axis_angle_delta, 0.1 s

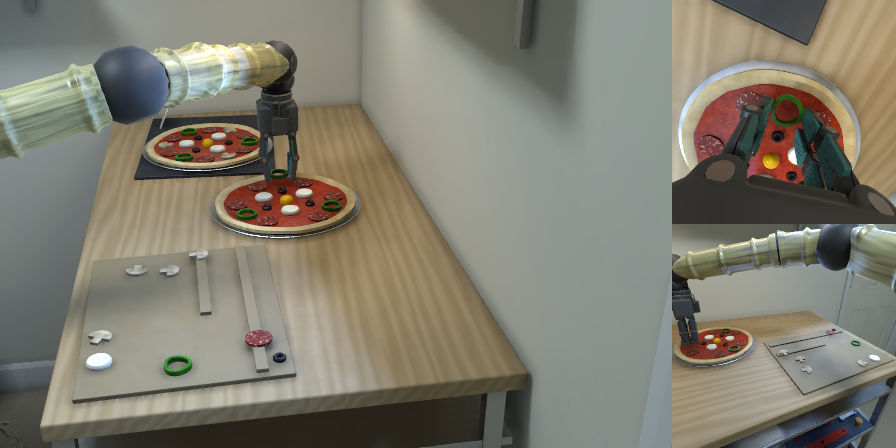R 826 258 50, 0 0 -100, 100 3 0, 40. Camera 685 -1385 715, 14 89 -44, 99 -16 -1

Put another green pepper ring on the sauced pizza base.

position: 0.0 0.0 -1.2; gripper: 3.9
